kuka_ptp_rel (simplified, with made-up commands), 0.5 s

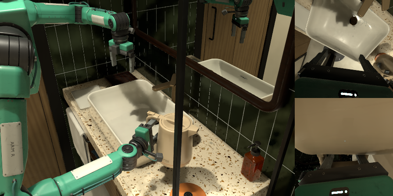R joints -17 28 -7 107 119 -20 -11, 523 -236 1058, 83 56 -4, 2 -10 -99, 69. L joints 74 32 -80 113 78 -97 105, 502 88 1194, 0 0 -100, 44 -90 0, 105. Torso joints 898. Base. Camera 138 -1040 1746, 33 78 -52, 91 -41 -3

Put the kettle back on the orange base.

R: PTP_REL {A1 1.41, A2 -0.38, A3 10.34, A4 -12.68, A5 8.02, A6 -17.38, A7 -7.67}
R: GRIP(77.6)
L: PTP_REL {A1 -0.01, A2 0.12, A3 0.03, A4 0.04, A5 0.02, A6 0.03, A7 -0.07}
